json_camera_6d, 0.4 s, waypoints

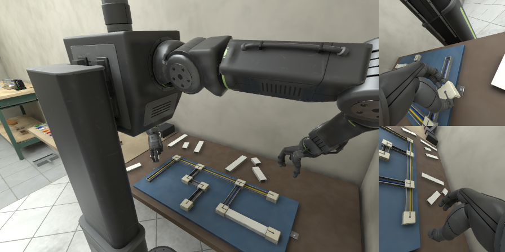R 349 152 680, 5 91 42, -23 -39 89, 50, tips 13 8 104, 20 71 105, 5 71 106, -8 34 56, -18 33 50. L -167 154 950, 10 86 49, -22 -46 86, 31, tips 13 -16 104, 20 -59 105, 5 -59 105, -9 -36 47, -18 -35 43. Base. Camera 580, -5 -91 -42
{"right": {"position": [0.349, 0.152, 0.680], "rotation": [-0.971, 0.144, -0.192, -0.234, -0.393, 0.889], "gripper": 0.050, "thumb": [0.013, 0.008, 0.104], "index": [0.020, 0.071, 0.105], "middle": [0.005, 0.071, 0.106], "ring": [-0.008, 0.034, 0.056], "little": [-0.018, 0.033, 0.050]}, "left": {"position": [-0.167, 0.154, 0.950], "rotation": [-0.969, 0.197, -0.147, -0.224, -0.462, 0.858], "gripper": 0.031, "thumb": [0.013, -0.016, 0.104], "index": [0.020, -0.059, 0.105], "middle": [0.005, -0.059, 0.105], "ring": [-0.009, -0.036, 0.047], "little": [-0.018, -0.035, 0.043]}, "base": [0.000, 0.000, 0.000]}

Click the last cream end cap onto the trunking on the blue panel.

{"right": {"position": [0.350, 0.153, 0.680], "rotation": [-0.971, 0.144, -0.192, -0.234, -0.393, 0.889], "gripper": 0.050, "thumb": [0.013, 0.008, 0.104], "index": [0.020, 0.071, 0.105], "middle": [0.005, 0.072, 0.106], "ring": [-0.008, 0.034, 0.056], "little": [-0.018, 0.033, 0.050]}, "left": {"position": [-0.181, 0.189, 0.882], "rotation": [-0.923, -0.017, 0.384, 0.346, -0.471, 0.811], "gripper": 0.016, "thumb": [0.015, -0.038, 0.099], "index": [0.019, -0.049, 0.102], "middle": [0.004, -0.048, 0.101], "ring": [-0.009, -0.036, 0.047], "little": [-0.018, -0.035, 0.043]}, "base": [0.000, 0.000, 0.000]}
